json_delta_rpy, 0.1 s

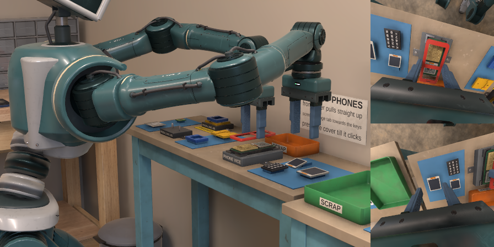R 493 -311 116, -1 0 -100, -15 99 0, 50. L 472 -112 74, 0 0 -100, -16 99 0, 49. Base. Camera -262 -1448 440, 37 90 -22, 92 -38 -2

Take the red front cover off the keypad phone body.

{"right": {"position": {"x": 0.0, "y": 4.2, "z": -0.8}}, "left": {"position": {"x": -0.9, "y": 4.2, "z": 0.2}, "grip": 0.38}}
